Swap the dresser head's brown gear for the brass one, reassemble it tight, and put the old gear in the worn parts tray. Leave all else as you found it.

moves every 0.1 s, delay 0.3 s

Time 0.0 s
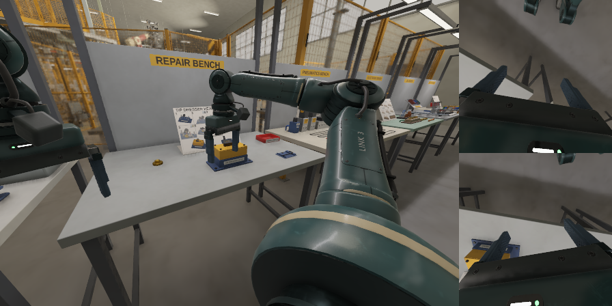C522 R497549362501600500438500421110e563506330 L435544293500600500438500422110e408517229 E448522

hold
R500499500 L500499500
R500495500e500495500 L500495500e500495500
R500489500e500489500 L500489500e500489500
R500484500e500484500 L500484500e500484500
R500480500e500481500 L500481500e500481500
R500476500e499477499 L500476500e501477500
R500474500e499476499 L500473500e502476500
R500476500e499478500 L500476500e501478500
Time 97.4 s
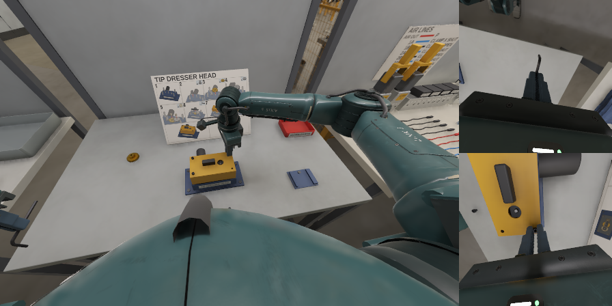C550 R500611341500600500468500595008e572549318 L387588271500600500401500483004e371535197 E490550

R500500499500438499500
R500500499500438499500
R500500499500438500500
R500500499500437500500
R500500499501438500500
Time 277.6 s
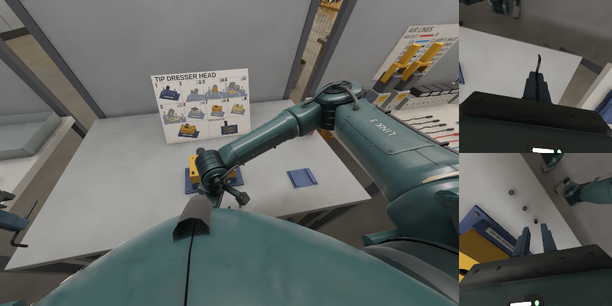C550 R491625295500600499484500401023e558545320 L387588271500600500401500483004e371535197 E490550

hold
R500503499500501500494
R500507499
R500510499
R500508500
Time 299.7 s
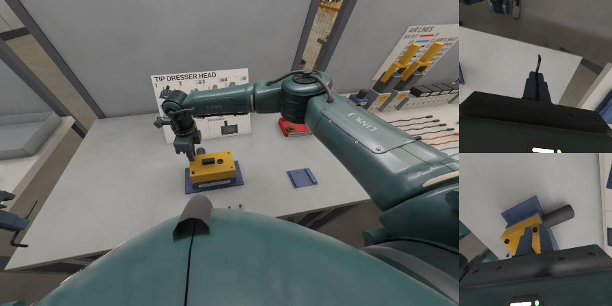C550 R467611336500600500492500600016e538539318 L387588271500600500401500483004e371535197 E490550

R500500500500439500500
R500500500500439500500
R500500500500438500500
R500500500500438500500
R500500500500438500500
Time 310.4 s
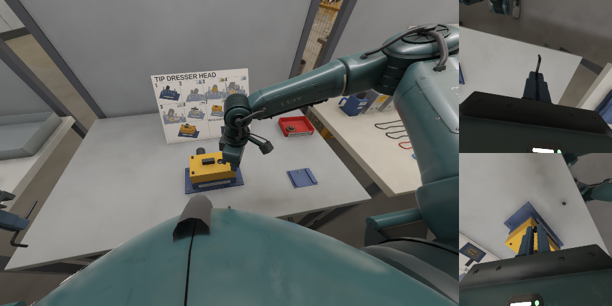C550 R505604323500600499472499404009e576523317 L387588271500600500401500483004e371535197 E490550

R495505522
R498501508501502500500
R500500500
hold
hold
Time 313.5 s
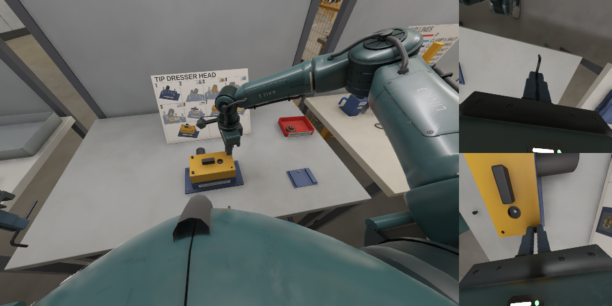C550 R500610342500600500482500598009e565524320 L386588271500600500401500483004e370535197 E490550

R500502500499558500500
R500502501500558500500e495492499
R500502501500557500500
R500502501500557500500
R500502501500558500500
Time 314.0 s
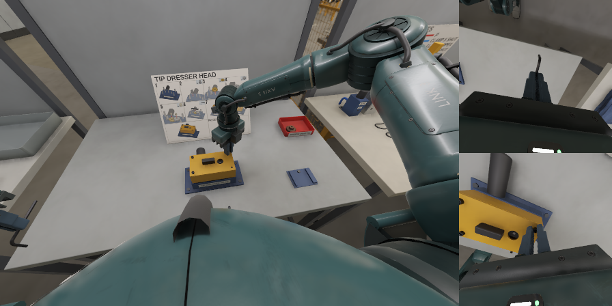C550 R500610342500600500576500565009e563521319 L387588271500600500401500483004e371535197 E490550

R500502501500558500500e499500500
R500502500500558500500
R500502500500558500500
R500502500500557500500e499499500
R500502500499557500500
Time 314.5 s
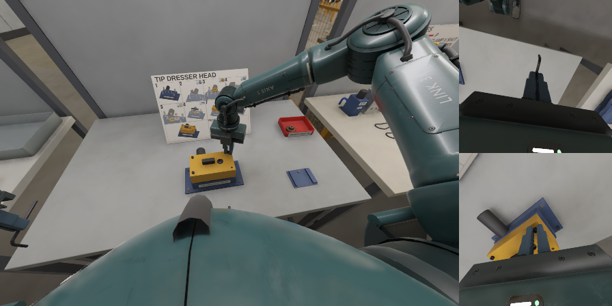C550 R500610342500600500594500466009e561518319 L387588271500600500401500483004e371535197 E490550

R500502500499558500500e499500500
R500502500500554500500
R500502500500534500500
R500502500500513500500
hold
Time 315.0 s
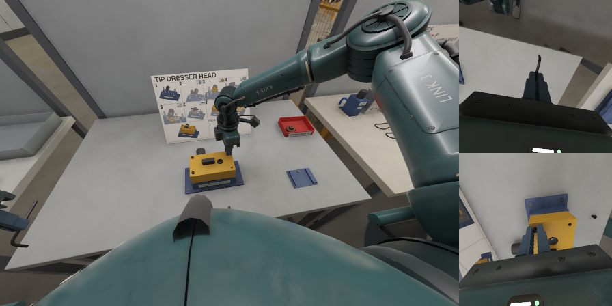C550 R500611342500600500518500402009e560517319 L386588271500600500401500483004e371535197 E490550

hold
R500502500500498500510
R500502500500492500507
R500501500500472500500
R501500500500452500500
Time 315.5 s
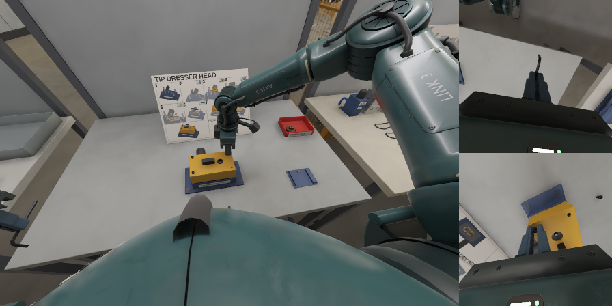C550 R500611342500600500498500400010e560516318 L387588271500600500401500483004e371535197 E490550

R501500500500441500500
R500500500500439500500
R500500500500439500500
R500500501501439500500
R500500501500439500500e504504500
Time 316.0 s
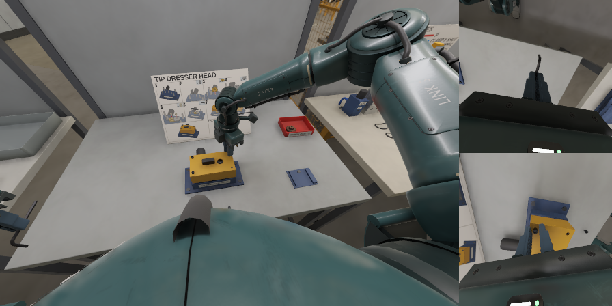C550 R500611342500600500563500422016e562519319 L386588271500600500401500483004e371535197 E490550

R500500500500440500500
R500499500500440500500
R500500500500439500500
R500500500500439500500
R500500500501439501500e504504500
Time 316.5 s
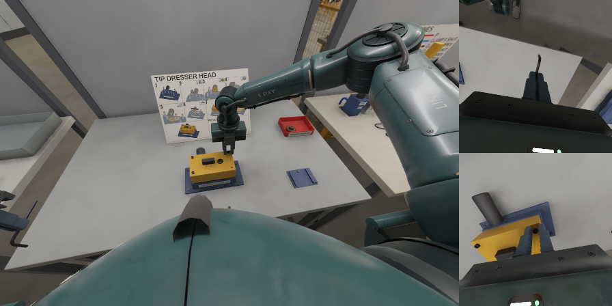C550 R500611342500600500598500521016e564522319 L387588271500600500401500483004e371535197 E490550

R500500500500439501500
R500500500500439500500
R500500500500439500500
R500500501501439500500e502502500
R500500500501439500500
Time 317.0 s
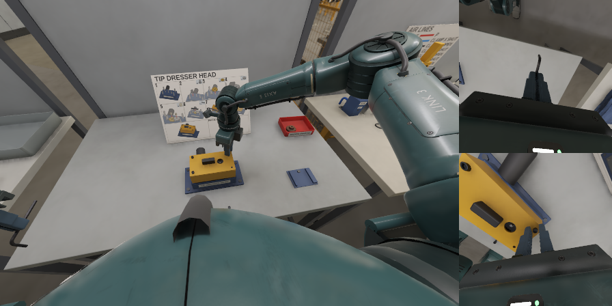C550 R500610342500600500524500597016e566525320 L387588271500600500401500483004e371535197 E490550

R500500500500439500500
R500500500500440500500
R500500500500440500500
R500500500500439500500e500501500
R499500500500439500500
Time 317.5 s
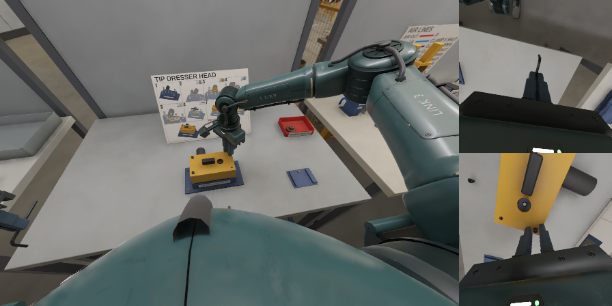C550 R500611342500600500431500573016e567528320 L387588271500600500401500483004e371535197 E490550

R499500500501439500500
R500500500501439500500
R501500500500439500500
R500500500500443500484e500500500
R500500500500464500500
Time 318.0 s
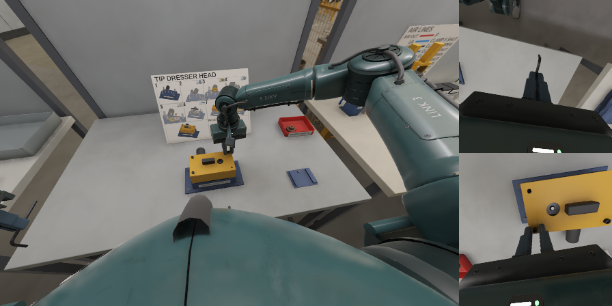C550 R500611342500600500408500462016e567530320 L387588271500600500401500483004e371535197 E490550

R500499500501486500500
hold
R500499500500504500500
R500500500500525500500
R500500500500548500500
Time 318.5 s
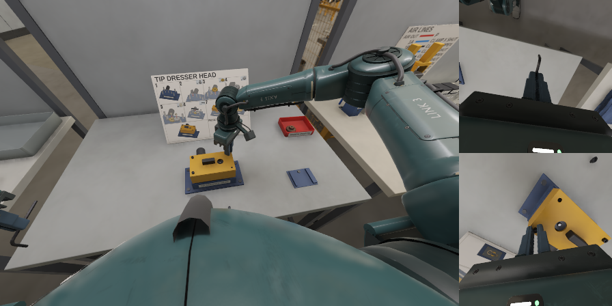C550 R500611342500600500451500413009e568530320 L387588271500600500401500483004e371535197 E490550

R500500500499559500500
R500500500499561500500
R500500500499562500500e498496500
R500500500500562500500
R500500500500562500500
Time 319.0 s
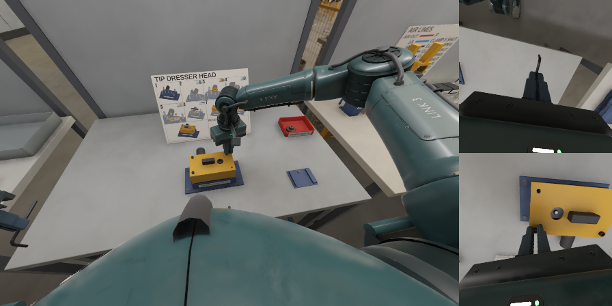C550 R500611342500600500407500463009e568530320 L387588271500600500401500483004e371535197 E490550

R500500500500562500500
R500500500500562500500e497494500
R500500500500562500500
R500500500499562500500
R500500500500562501500
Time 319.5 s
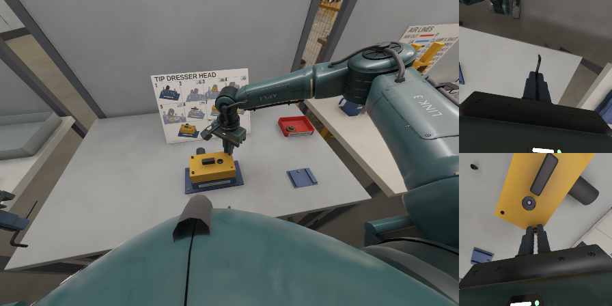C550 R500611342500600500427500568009e567529320 L386588271500600500401500483004e371535197 E490550

R500500501500562500500e499494499
R500500501500562500500
R500500501500561500500
R500500501500562500500
R500500501500562500500e495493500
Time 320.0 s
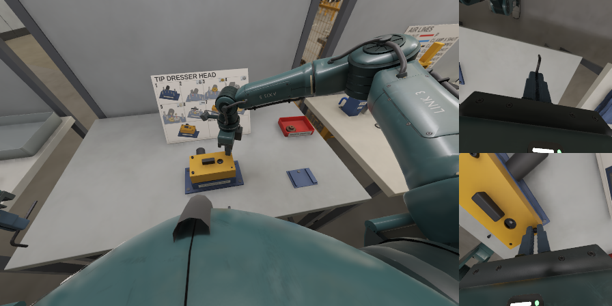C550 R500611342500600500519500598009e566526320 L386588271500600500401500483004e370535197 E490550

R500500501500562500500
R500500501500561500500
R500500500500562500500
R500500500500562500500e494491499
R500500500499562500500
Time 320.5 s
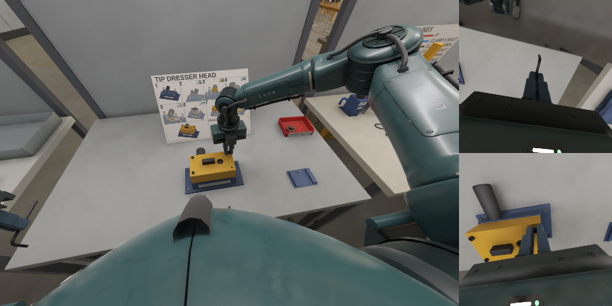C550 R500611342500600500599500514009e564523320 L387588271500600500401500483004e371535197 E490550

R500500500499562500500
R500500500499562500500
R500500500500562500500
R500500500500558500500
R500500500500537500500
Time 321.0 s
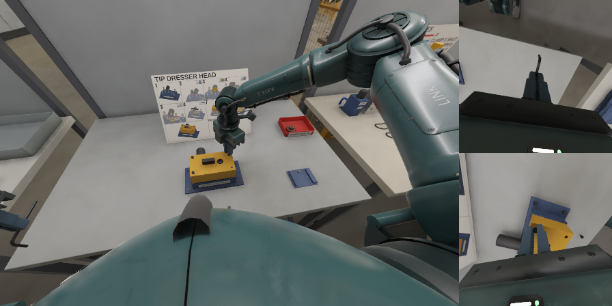C550 R500611342500600500565500424009e562520319 L387588271500600500401500483004e371535197 E490550

hold
hold
R500500500500500500500
hold
R500500500500500500510
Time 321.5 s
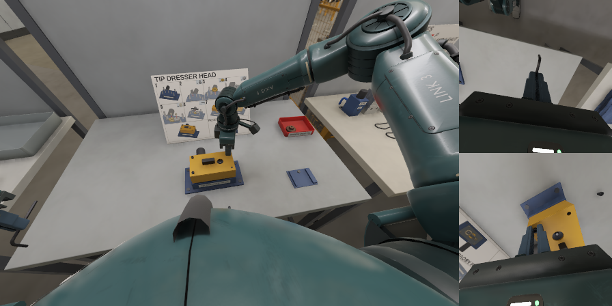C550 R500611342500600500492500400009e560517319 L387588271500600500401500483004e371535197 E490550

R500500500500498500507
R500500500500492500500
R500500500500472500500e502501500
R500500500500452500500
R500500500500441500500
R500500500500439500500
R501500500500439500500
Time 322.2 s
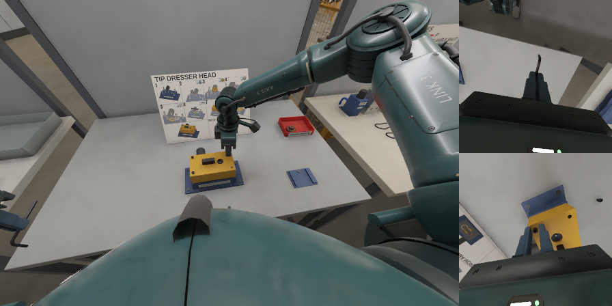C550 R500611342500600500510500401016e561517319 L387588271500600500401500483004e371535197 E490550

R501499501501439500500
R500500500501438500500
R500500500501438500500e503503500
R500500500500438500500
R500499500500438500500
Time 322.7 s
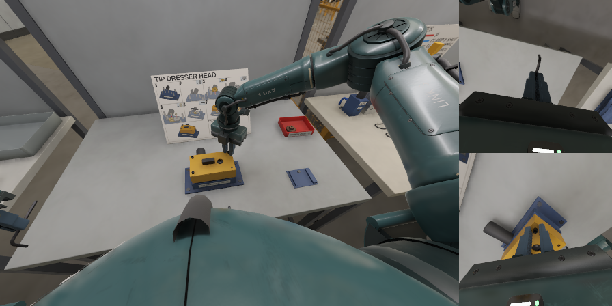C550 R501611342500600500593500463016e564522319 L387588271500600500401500483004e371535197 E490550

R500500500500439500500
R500500500501439500500
R499500500501439500500
R500500500500439500500e502502500
R500500500500438500500
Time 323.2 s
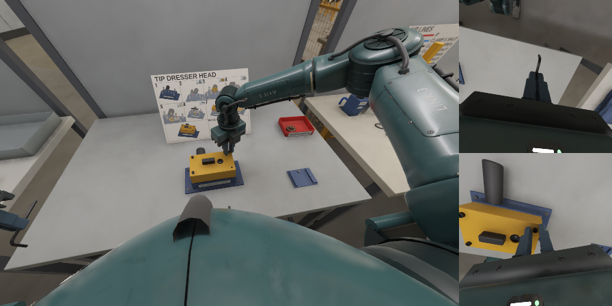C550 R501610342500600500574500568016e565525320 L387588271500600500401500483004e371535197 E490550

R500499501500438500500
R500500500500438500500
R500500500500439500500
R500500500501439500500e501502500
R500500500501439500500
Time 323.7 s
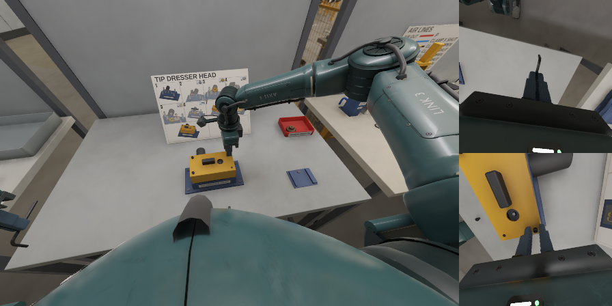C550 R500611342500600500471500596016e566527320 L387588271500600500401500483004e371535197 E490550

R500499500500438500500
R500500500500438500500
R500500500500439500500e500501500
R500500499500439500500
R500499500501438500500
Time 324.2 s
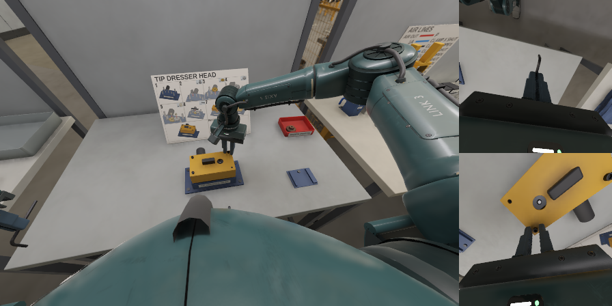C550 R500610342500600500401500516016e568529320 L387588271500600500401500483004e371535197 E490550

R500500500501442500485
R500500500500463500500
R500500500500486500500
hold
R500500500500504500500
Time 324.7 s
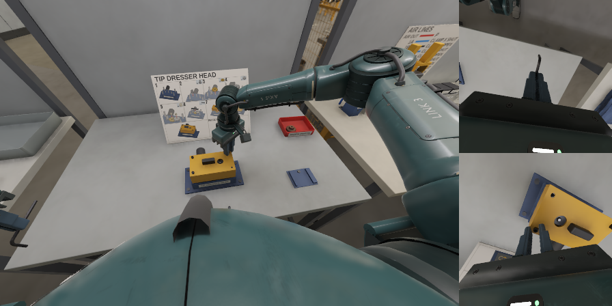C550 R500610342500600500441500420013e568531320 L387588271500600500401500483004e371535197 E490550

R500500500500525500500
R500500500500548500500e498495500
R500500500500560500500
R500500500499562500500
R500500500499562500500
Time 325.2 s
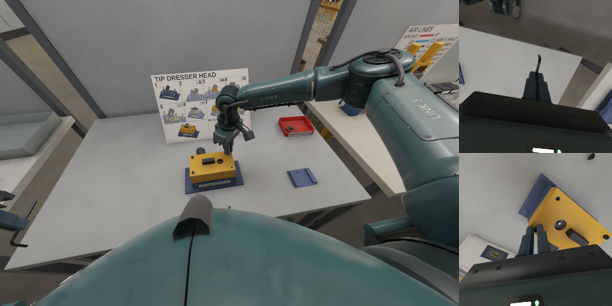C550 R500610342500600500446500416009e568531320 L387588271500600500401500483004e371535197 E490550

R500500501499561500500e498496500
R500500501500561500500
R500500501500562500500
R500500501500562500500
R500500501500562500500e497495500
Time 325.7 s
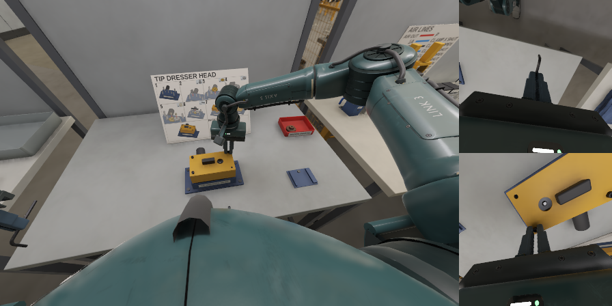C550 R500610342500600500402500518009e567529320 L386588271500600500401500483004e371535197 E490550

R500500501500562500500
R500500501500562500500
R500500501500562500500
R500501501500562500500e496494500
R500501501500562500500
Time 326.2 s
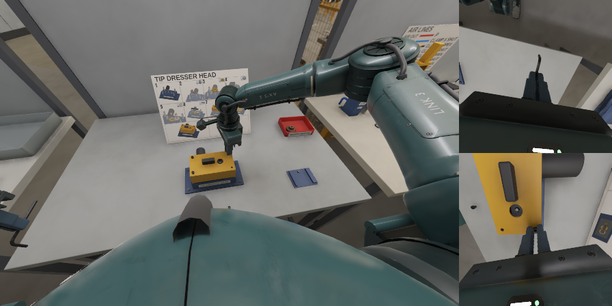C550 R500610342500600500474500596009e566527320 L387588271500600500401500483004e371535197 E490550

R500501501500562500500
R500501500500562500500
R500501500500562500500e497493499
R500501500500561500500
R500501500499561500500
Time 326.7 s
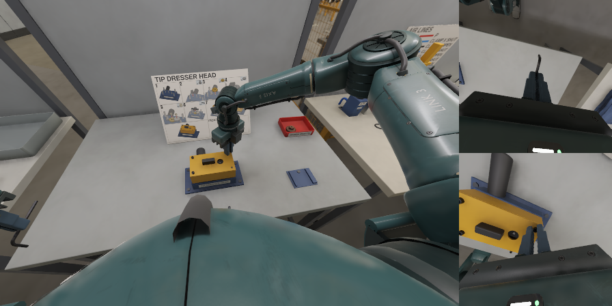C550 R500611342500600500568500573009e565525320 L387588271500600500401500483004e371535197 E490550

R500501500499562500500
R500501500500562500500e495491499
R500501500500562500500
R500501500500562500500
R500501500500562500500
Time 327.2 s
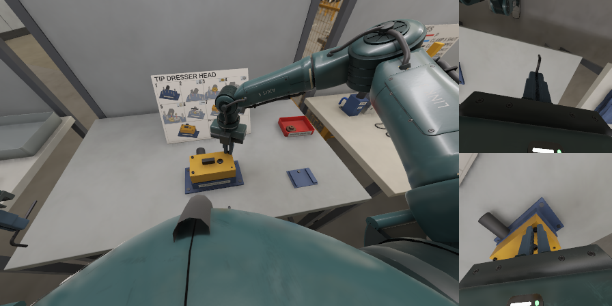C550 R500610342500600500592500460009e564522319 L387588271500600500401500483004e371535197 E490550

R500501500499557500500
R500501500499537500500e494494499
hold
R500501500500502500500
hold
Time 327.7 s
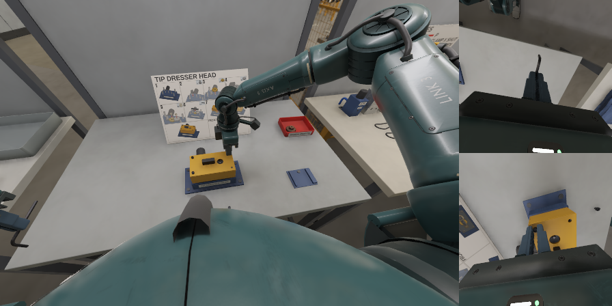C550 R500611342500600500506500400009e561518319 L387588271500600500401500483004e371535197 E490550

hold
R500501500500498500510
R500501500500492500507
R500501500500472500500
R500500500500452500500
R500499500501441500500
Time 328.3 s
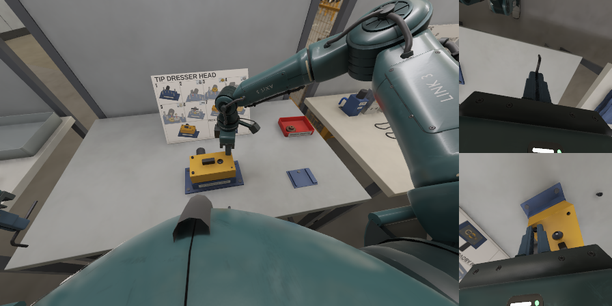C550 R500610342500600500494500400009e560516318 L387588271500600500401500483004e371535197 E490550

R500499500501439500500
R500500500500439500500
R500500501500439500500
R500500501500439500500
R500500500501439500500e503503500
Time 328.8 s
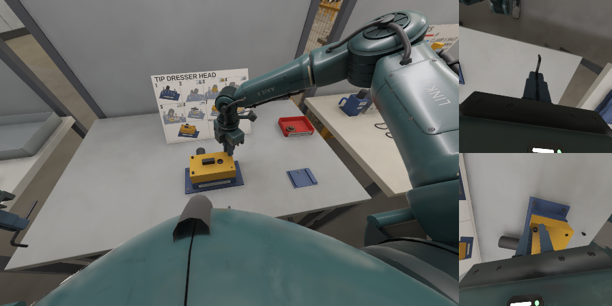C550 R500611342500600500568500427016e563520319 L387588271500600500401500483004e371535197 E490550

R500500500500439500500
R500500500500439500500
R500500500500439500500
R500500500500439500500
R500499500500439500500e502502500
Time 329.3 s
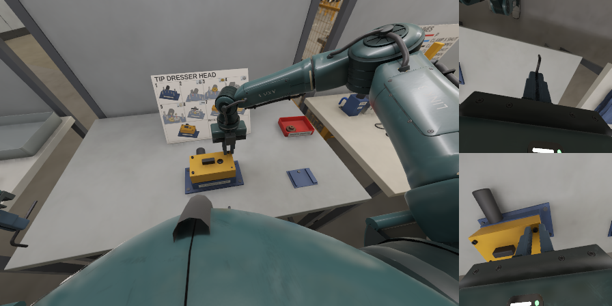C550 R500610342500600500596500528016e564523320 L387588271500600500401500483004e371535197 E490550

R500500500500439500500
R500500500500439501500
R500500500500439501500
R500500501501439500500
R500500500501439500500e501502500
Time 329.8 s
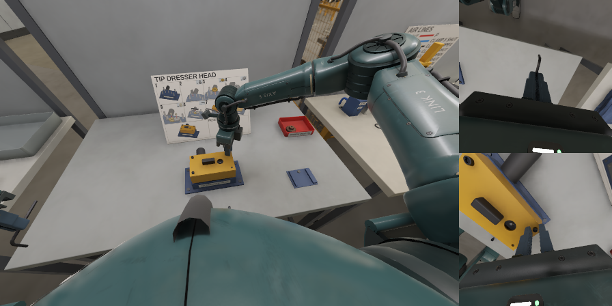C550 R500610342500600500518500598016e566526320 L387588271500600500401500483004e371535197 E490550

R500500500500439500500
R500500500500439500500
R500500500500440500500
R500500500501439500500e501502500
R500500500501439500500
